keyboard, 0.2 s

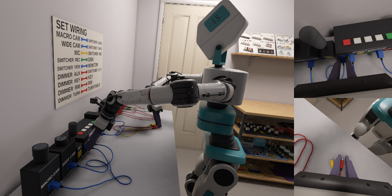R 121 451 1119, 31 94 15, 43 0 -90, 18. L -222 419 719, -43 90 5, 11 0 99, 19. Base. Camera 468, 2 23 97, 100 -9 0

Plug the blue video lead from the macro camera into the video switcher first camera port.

R> a12 s6 L> d10 s1 x19
